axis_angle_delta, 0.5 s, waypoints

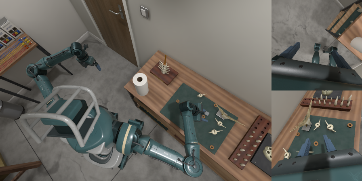R 314 -622 112, 6 -73 -68, -100 -8 -1, 45. L 418 214 252, 0 0 -100, 0 -100 0, 110. Base. Camera 63 -352 1032, 31 24 -92, 30 -94 -14

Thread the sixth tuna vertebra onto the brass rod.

right position: -6.3 -9.1 -4.7; rotation: -0.02 -0.02 -1.00 7.4
left position: 0.0 0.0 0.0
